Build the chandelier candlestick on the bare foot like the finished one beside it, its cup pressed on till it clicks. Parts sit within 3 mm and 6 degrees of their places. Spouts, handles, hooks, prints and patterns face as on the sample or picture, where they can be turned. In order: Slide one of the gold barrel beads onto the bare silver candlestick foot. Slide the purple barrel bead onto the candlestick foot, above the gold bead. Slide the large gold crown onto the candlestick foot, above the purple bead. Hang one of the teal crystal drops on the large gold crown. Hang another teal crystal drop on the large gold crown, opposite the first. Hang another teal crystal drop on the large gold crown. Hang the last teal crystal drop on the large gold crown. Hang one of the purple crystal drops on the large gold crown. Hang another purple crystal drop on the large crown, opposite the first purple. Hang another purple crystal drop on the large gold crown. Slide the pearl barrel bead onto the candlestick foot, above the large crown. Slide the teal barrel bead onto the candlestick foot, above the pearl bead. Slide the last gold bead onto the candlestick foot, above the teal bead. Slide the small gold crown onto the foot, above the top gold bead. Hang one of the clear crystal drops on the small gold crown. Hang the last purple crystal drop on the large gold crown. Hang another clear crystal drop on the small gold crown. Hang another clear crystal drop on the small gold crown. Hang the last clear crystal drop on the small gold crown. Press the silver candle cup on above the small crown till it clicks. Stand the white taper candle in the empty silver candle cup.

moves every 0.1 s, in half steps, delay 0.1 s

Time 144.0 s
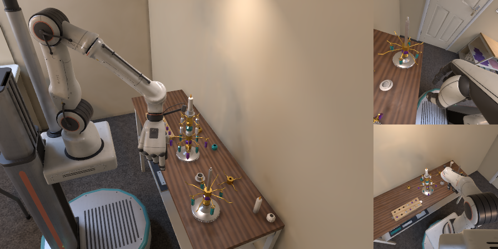C537 R478694446507598520493520402010t530548677i530601678m508557591r486554584l470554577e389565463

R480486619497494505500
R484490620497496507500
R491496622495498507500
R496504619496498509500
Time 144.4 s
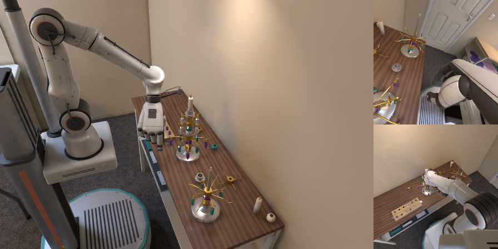C537 R474691471504599514495514401010t530548677i530601678m508557591r486554584l470554577e387565463

R502510620496500511500
R507516615495502513500
R513522612495504515500
R517526611495506517500
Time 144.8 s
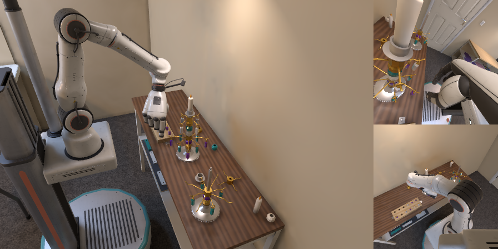C537 R474693496497600507494507400010t530548677i530601678m508557591r486554584l470554577e402566473

R519530602495506517500
R519534594495506517500
R520538586497506515500
R520540576499506515500
